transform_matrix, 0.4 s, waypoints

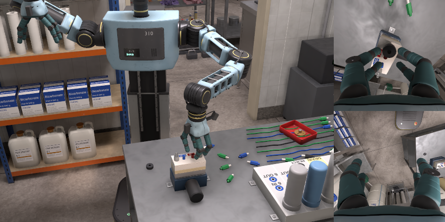R 363 -331 490, 0 0 -100, 0 100 0, 112, tips 19 -66 131, 19 66 131, -19 66 131, -19 -66 131. L 559 222 145, 0 0 -100, 81 59 0, 34, tips 19 25 131, 19 -25 131, -19 -25 131, -19 24 131. Base. Camera 1599 171 908, -86 -4 -50, -3 100 -2
right matrix: -1.000 0.000 -0.001 0.363 0.000 1.000 0.000 -0.331 0.001 0.000 -1.000 0.490; gripper: 0.112; thumb: 0.019 -0.066 0.131; index: 0.019 0.066 0.131; middle: -0.019 0.066 0.131; ring: -0.019 -0.066 0.131
left matrix: -0.591 0.807 0.000 0.559 0.807 0.591 0.002 0.222 0.002 0.002 -1.000 0.145; gripper: 0.034; thumb: 0.019 0.025 0.131; index: 0.019 -0.025 0.131; middle: -0.019 -0.025 0.131; ring: -0.019 0.024 0.131
base: 0.000 0.000 0.000

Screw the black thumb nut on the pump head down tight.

right matrix: -1.000 0.000 -0.001 0.363 0.000 1.000 0.000 -0.330 0.001 0.000 -1.000 0.490
left matrix: -0.988 -0.152 0.004 0.567 -0.152 0.988 0.005 0.239 -0.005 0.005 -1.000 0.145; gripper: 0.033; thumb: 0.019 0.026 0.131; middle: -0.019 -0.024 0.131
